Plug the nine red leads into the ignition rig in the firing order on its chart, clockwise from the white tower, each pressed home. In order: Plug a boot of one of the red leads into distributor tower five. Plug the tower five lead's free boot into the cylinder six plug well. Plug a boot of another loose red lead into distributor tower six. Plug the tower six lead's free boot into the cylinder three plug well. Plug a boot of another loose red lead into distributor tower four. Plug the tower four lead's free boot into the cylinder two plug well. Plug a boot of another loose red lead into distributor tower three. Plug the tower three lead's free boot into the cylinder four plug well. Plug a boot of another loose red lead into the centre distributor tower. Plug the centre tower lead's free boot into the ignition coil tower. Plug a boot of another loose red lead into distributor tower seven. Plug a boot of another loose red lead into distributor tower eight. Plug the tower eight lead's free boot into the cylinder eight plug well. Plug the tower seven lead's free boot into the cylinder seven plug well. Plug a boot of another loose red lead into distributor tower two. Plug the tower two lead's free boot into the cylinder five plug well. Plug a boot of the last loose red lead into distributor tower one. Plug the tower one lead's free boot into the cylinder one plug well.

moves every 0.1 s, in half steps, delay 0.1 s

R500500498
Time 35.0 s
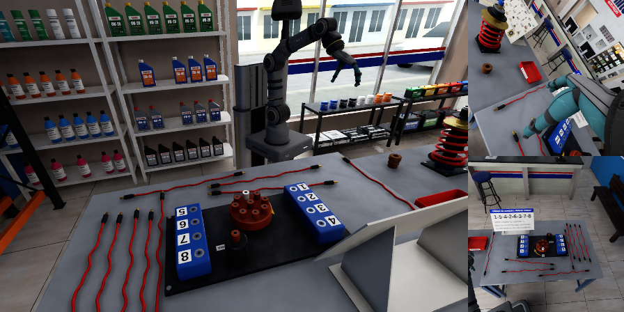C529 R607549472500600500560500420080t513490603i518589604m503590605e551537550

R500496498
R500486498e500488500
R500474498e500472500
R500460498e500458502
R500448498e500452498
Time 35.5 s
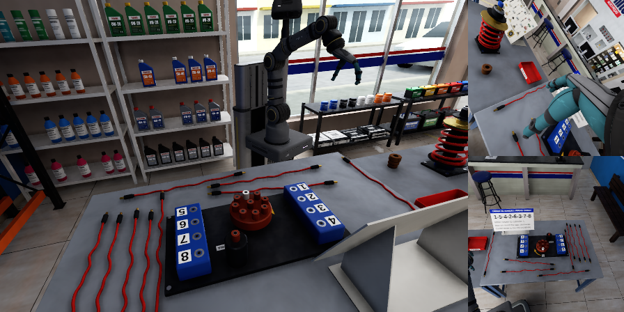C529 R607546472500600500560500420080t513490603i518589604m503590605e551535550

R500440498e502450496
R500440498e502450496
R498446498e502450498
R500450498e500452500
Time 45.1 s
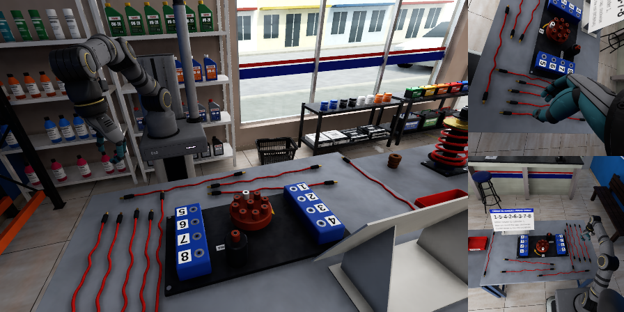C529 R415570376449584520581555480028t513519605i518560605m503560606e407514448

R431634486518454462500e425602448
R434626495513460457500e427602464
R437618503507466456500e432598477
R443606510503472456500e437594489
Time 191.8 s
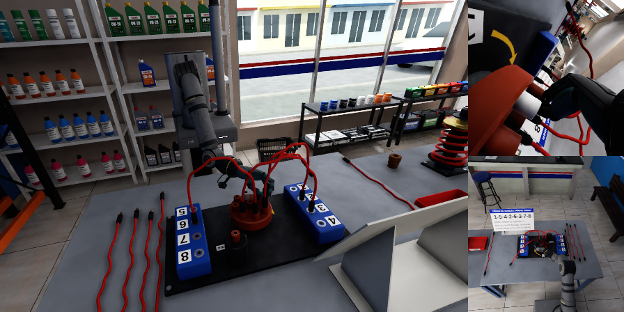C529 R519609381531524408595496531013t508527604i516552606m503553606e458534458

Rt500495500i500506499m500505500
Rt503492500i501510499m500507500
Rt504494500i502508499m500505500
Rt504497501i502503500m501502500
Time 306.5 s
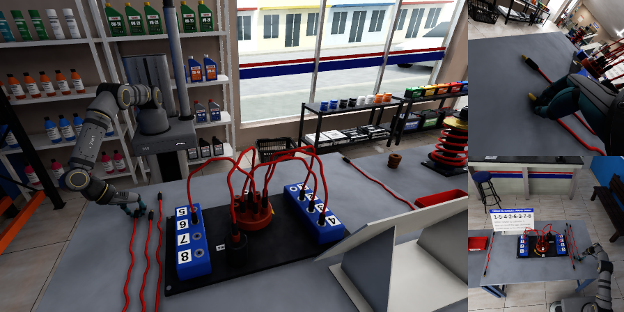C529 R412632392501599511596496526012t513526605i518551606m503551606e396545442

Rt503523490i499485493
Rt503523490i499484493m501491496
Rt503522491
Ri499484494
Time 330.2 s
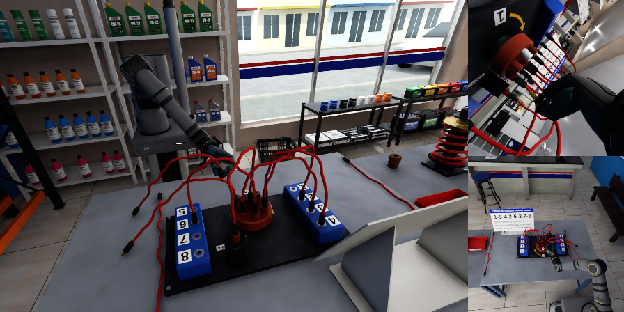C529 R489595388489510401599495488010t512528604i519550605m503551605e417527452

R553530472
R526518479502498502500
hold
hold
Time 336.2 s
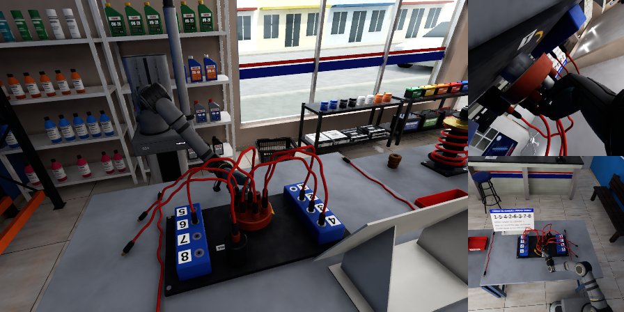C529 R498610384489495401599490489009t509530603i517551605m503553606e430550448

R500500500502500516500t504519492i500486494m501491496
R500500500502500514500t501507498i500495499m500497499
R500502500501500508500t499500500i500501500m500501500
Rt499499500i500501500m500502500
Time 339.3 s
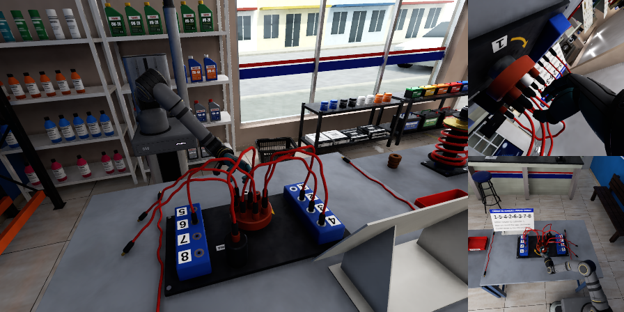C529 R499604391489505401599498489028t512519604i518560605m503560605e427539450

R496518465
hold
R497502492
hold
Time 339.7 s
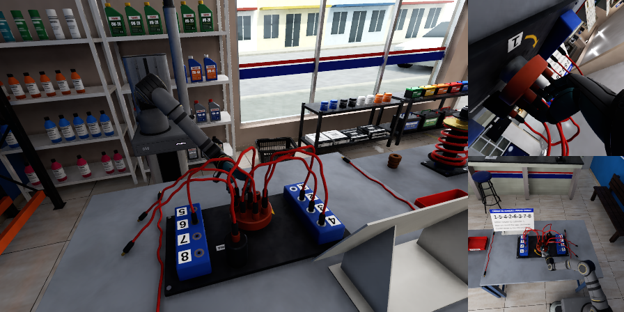C529 R498608385489509401599499488028t512519604i518560605m503560605e427543449

hold
Rt500504500i500496500m500496500
hold
Ri500496500m500496500
Rt500503500i500496500m500496500
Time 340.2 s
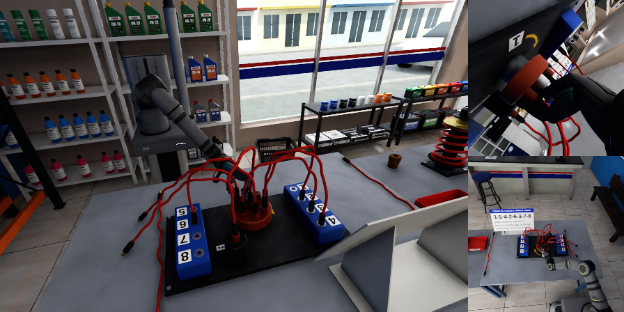C529 R498608385489510401599499488023t513521604i518557605m503557605e427543449

Rt500503500i500496500m500496500
Rt500503500i500496500m500495500
Rt500503500i500496500m500495500
Rt500504500i500496500m500495500
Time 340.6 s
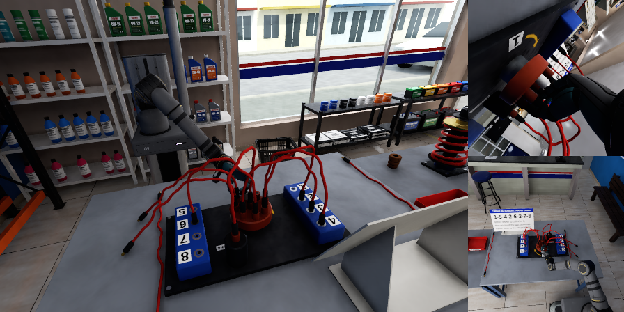C529 R498608385489510401599499489015t513525604i518553605m503552605e427542449

Rt500499500i500495500m500501500
Rt500504499i500498499m500498499
R496498498t501513496i499493497m500495498
Rt502521493i499488495m501492497
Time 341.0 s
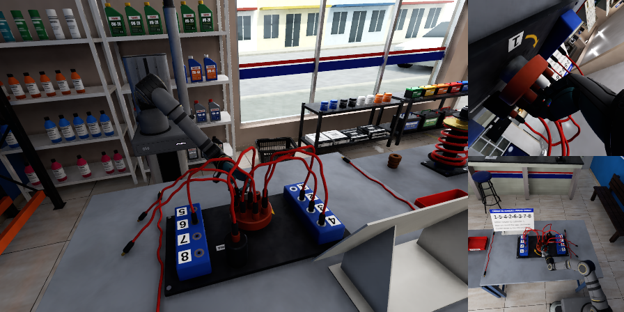C529 R498608385489510401599499489013t513525604i518550606m503551605e427542449

Rt502522491i499486494m501492496
Rm501491496
Rt502521492i499486494
hold
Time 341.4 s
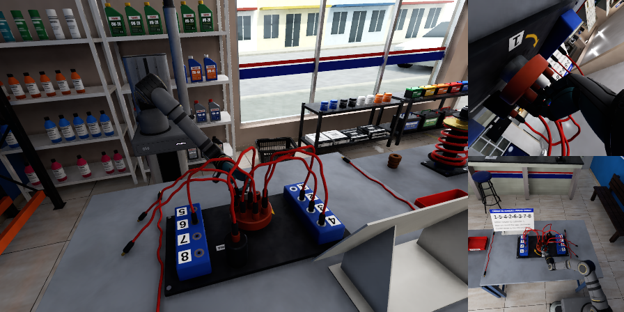C529 R498608385489510401599499489010t513527604i518550605m504550605e427542449

hold
R496500498499500488500t502524490i500484494m500491496
R494500495498500478500t503525489i500483493m500490496
R494500495498500478500t503526489
R494504495m500489495
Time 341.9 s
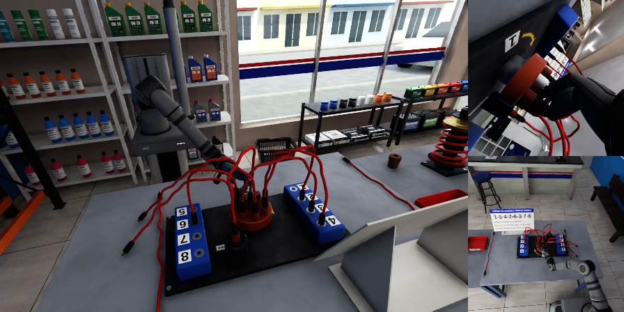C529 R498608385490510401599490489009t513527604i521548605m504550606e427544448

R493508493501500494500e493512493
R493512493500500496500t504526488i494485493m500488494e493514493
R492516495
R490518497
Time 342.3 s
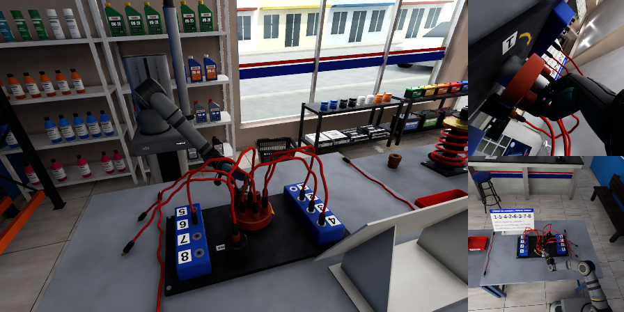C529 R498609385491510401598485489009t510528604i519549605m503551606e426546447

R492514499t508525489
R496512500
R498512500502502504500
R500510498503502508500
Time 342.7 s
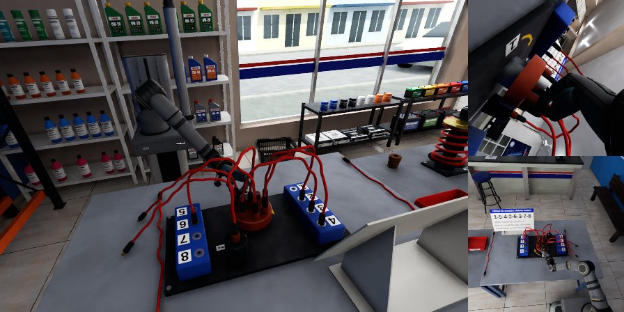C529 R498609385491509401598485489009t508529603i515549605m503552606e426547447

R498510498505500511500t511524489i501483492
R498508496505500513500
hold
hold
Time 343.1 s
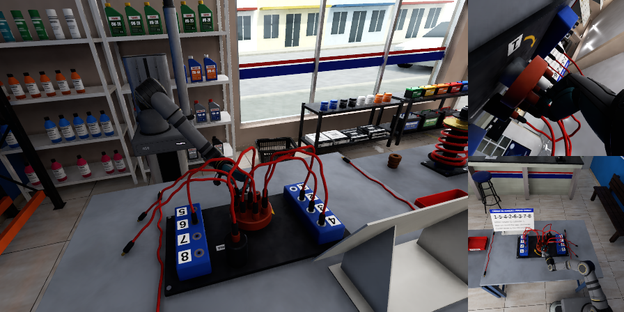C529 R498609385490510401599492489009t509528603i513549604m503550606e426546447

hold
R496504496503500508500
R498500496502500516500t509520493i503487495m501491496
R498498496502500514500t503507498i501496499m500497499
Rt499500500i499500500m500501500
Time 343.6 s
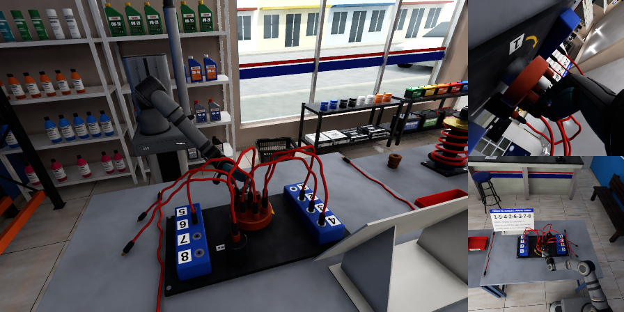C529 R498609385489510401599497489009t510527604i514549604m503550605e427544448

Rt498499500i498501500m500502500
Rt499499500i499502500m500503500
Rt500499500i499502500m500503500
Rt501495500i499506500m500507500
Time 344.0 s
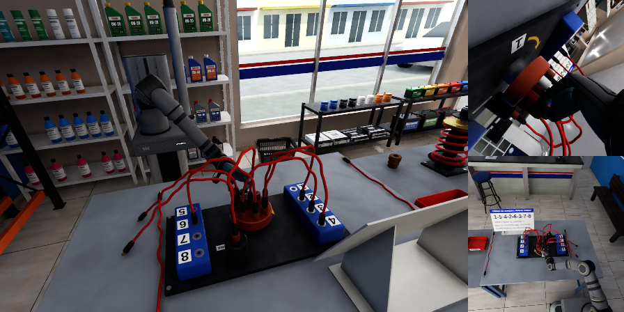C529 R498609385489510401599500489014t509525604i514551605m503552606e427543449

Rt502493500i501507500m500507500
Rt503494500i502506500
Rt503497500
R500498504t502500500i503502500
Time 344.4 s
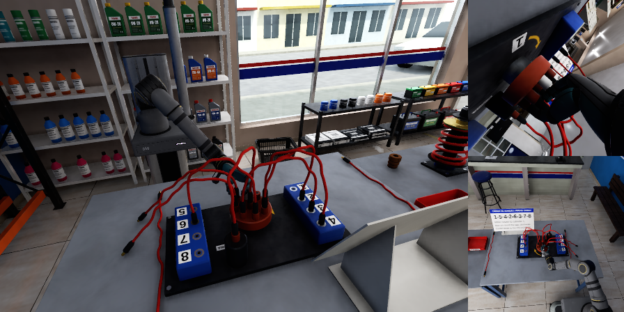C529 R498609384489510401599500489027t511519604i514558605m503559606e427543448

R502488522
R503472545
R506452559e494456515
R505436561e494446521
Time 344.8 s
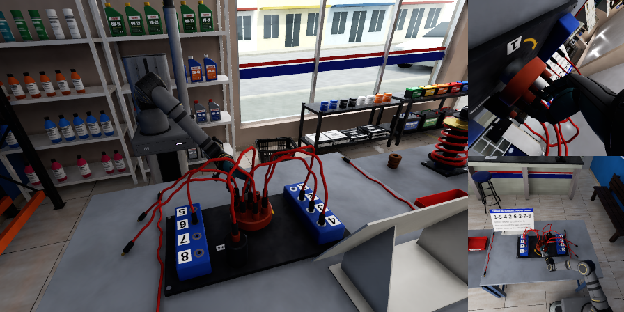C529 R499607388489511401599500489028t512519604i517560605m503560606e427540449

R505434551e489446523
R504440541e492454521
R502462522
hold
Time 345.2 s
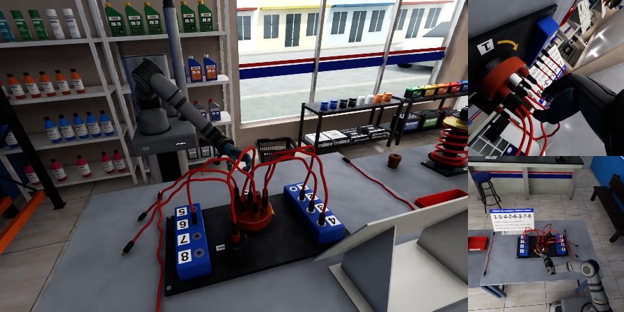C529 R500596398489511401599500489028t512519604i517560605m503560606e425531453

hold
R498500500
hold
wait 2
R498478520
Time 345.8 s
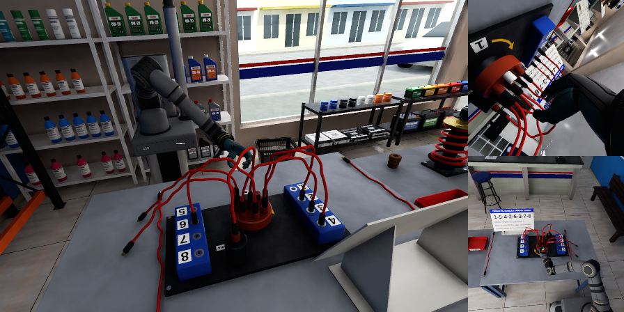C529 R500594399489510401599500489028t512519604i517560605m503560606e425529454

R495456542
R492426555
R490408555
R489392545e463424560
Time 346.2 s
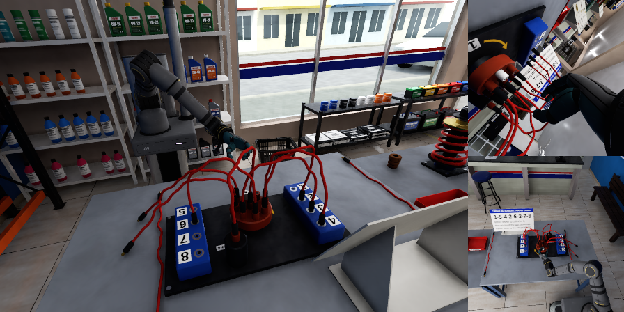C529 R499587405489511401599500489028t512519604i517560605m503560606e423523458

R488386533e459428566
R490388521e460434570
R490396515e466444571
R493412509
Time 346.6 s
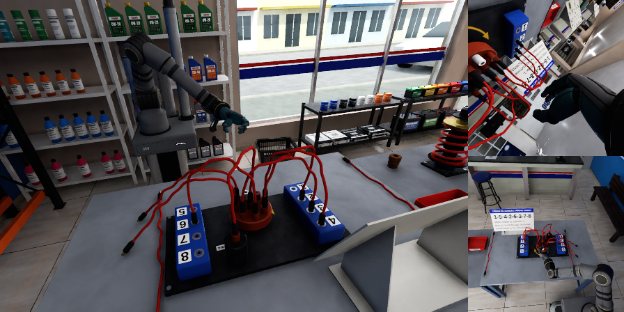C529 R498567412489511401599500489028t512519604i517560605m503560606e416509470

R493432505
R496458502
hold
hold
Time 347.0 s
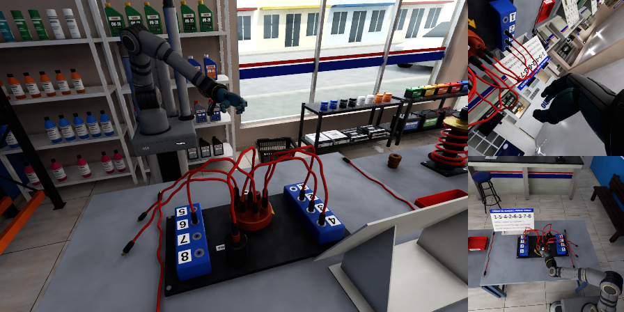C529 R497553414489511401599500489028t512519604i517560605m503560606e412503480

hold
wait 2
R496498496
hold
hold
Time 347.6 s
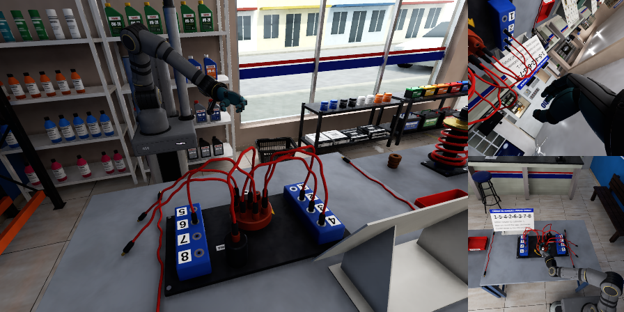C529 R497553414489511401599500489028t512519604i517560605m503560606e412503481

hold
hold
B507502500
B518506500
B531510500
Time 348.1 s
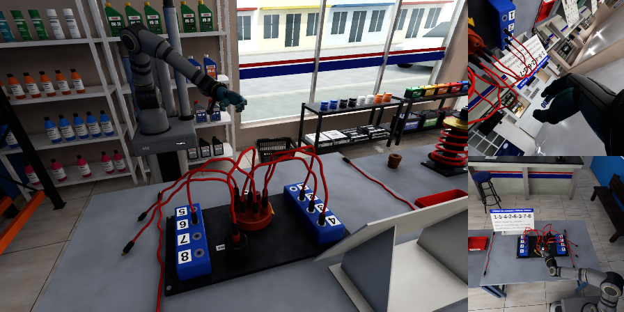C529 R496552414489510401599500489028t512519604i517560605m503560606e412502480

B543513501
B552516501
B557518501
R500500498 B559518500
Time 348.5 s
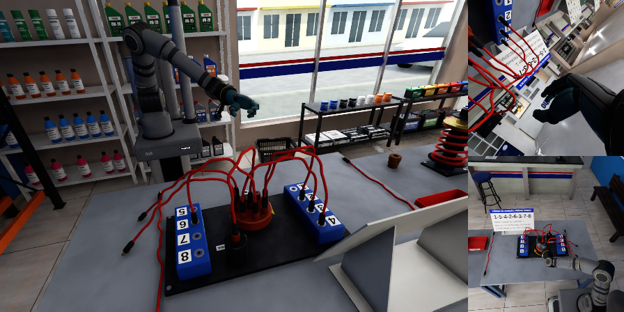C529 R506553398489511401599500489028t512519604i517560605m503560606e422503464

B558518500
B553517501
B546514501
B537511500
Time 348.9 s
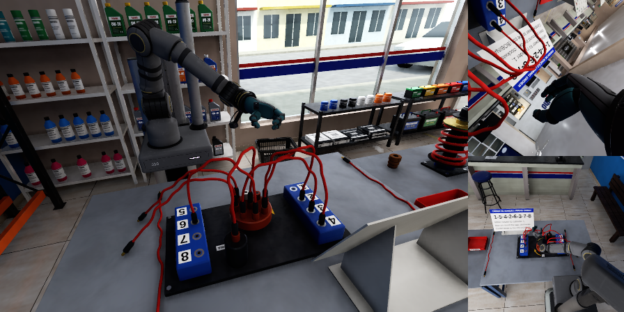C529 R520553375489511401599500489028t512519604i517560605m503560606e435503442

B525508500
B512504500
hold
hold
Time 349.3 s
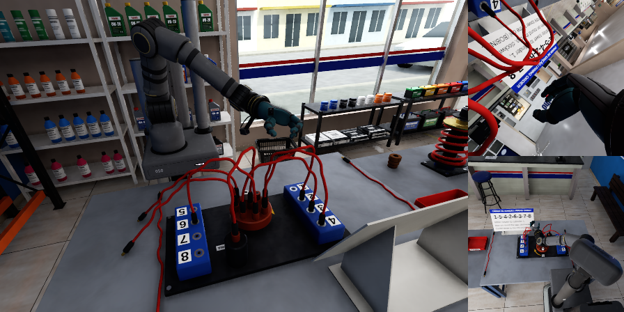C529 R526553365489511401599500489028t512519604i517560605m503560606e441502432

hold
hold
hold
hold
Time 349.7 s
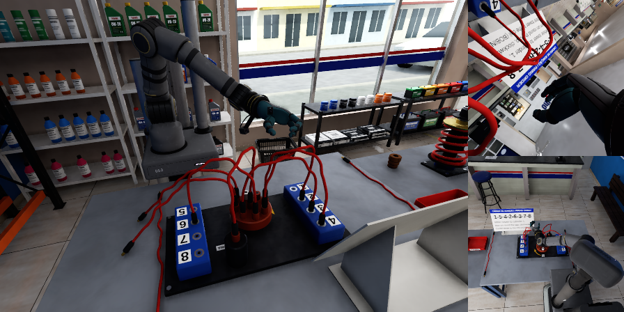C529 R526553365489510401599500489028t512519604i517560605m503560606e441503432

R473492511502498502500
R443484524504496502500
R413478537506492505500
R403482540507490509500
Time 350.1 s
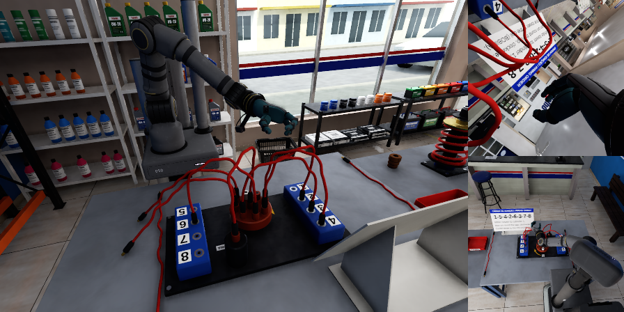C529 R522552367491511401600501491028t512519604i517560605m503560606e438500439

R407490526511488513500
R417496507514486516500
R421500485516484516500
R423504471518482518500
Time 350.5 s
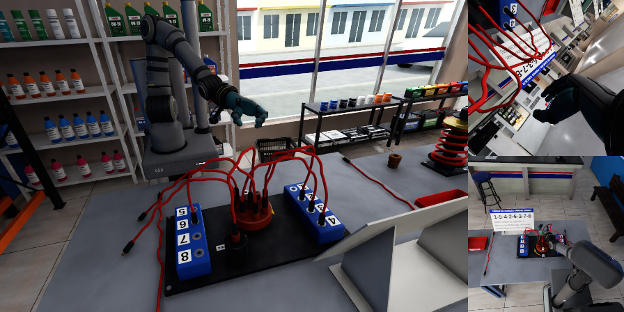C529 R506549373498516401600508500028t512519604i517560605m503560606e434498469

R421510467516482518500
R421512469514484516500
R420514475515486514500
R428514482513488513500
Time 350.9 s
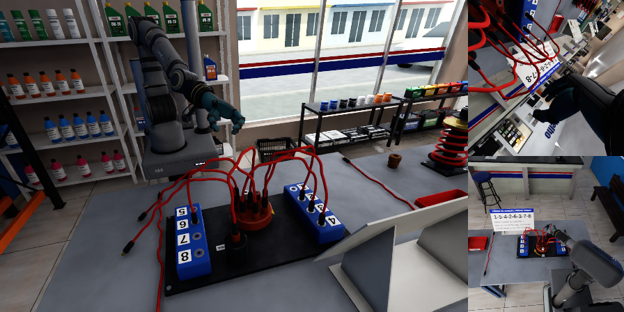C529 R492551368508526404597518513028t512519604i517560605m503560606e423498467

R435516487511488511500
R443514492507490509500
R444514494507490509500
R436518499511488511500
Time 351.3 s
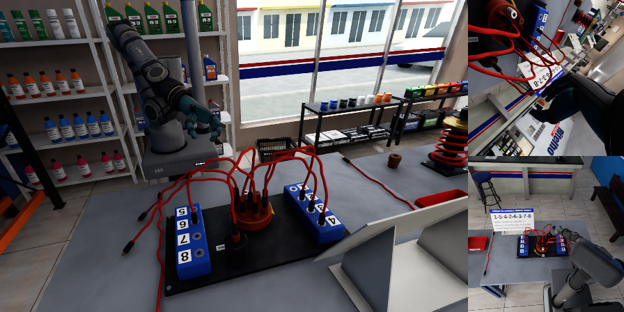C529 R480553366513533407595524522028t512519604i517560605m503560606e407501463

R415528509514484518500
R395540521518480520500
R390548532520476522500
R397554539521474524500
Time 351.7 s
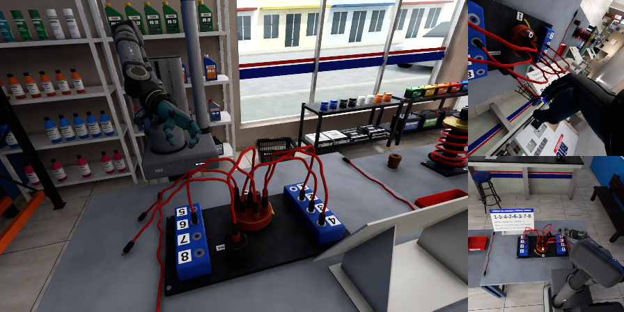C529 R465558368519541411589530533028t512519604i517560605m503560606e410501469

R411560545521474524500e512496501
R423564546523474525500e513494489
R433570545523474525500
R439574544521474524500
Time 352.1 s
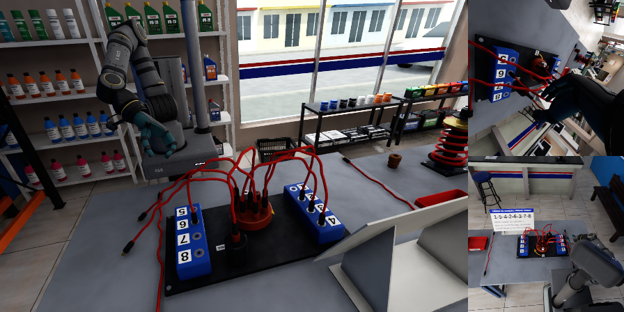C529 R448570376525556421577537551028t512519604i517560605m503560606e412500470

R447578541521472524500
R452580537521472524500
R457584529521472524500
R457588522521474524500
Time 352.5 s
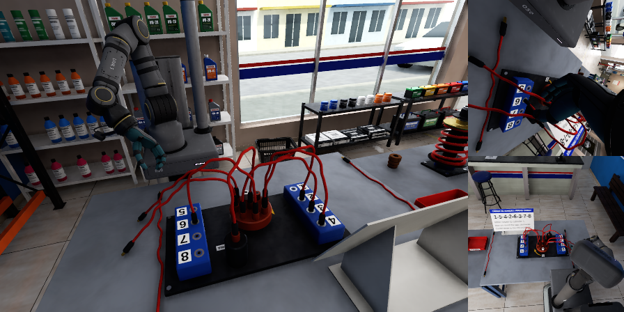C529 R437584385528570434561540568028t512519604i517560605m503560606e417498463

R457590511521474524500
R457588505521474524500e594520371
R462586502520476522500e586536377
R466578500516478520500
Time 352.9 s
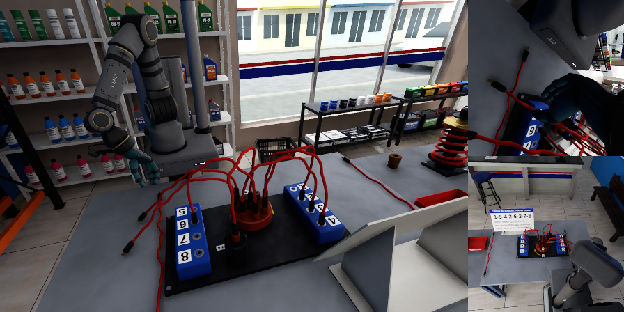C529 R429601389527582450542537583028t512519604i517560605m503560606e431498442

R472568501514482518500
R480550502511486513500
R490528501
hold
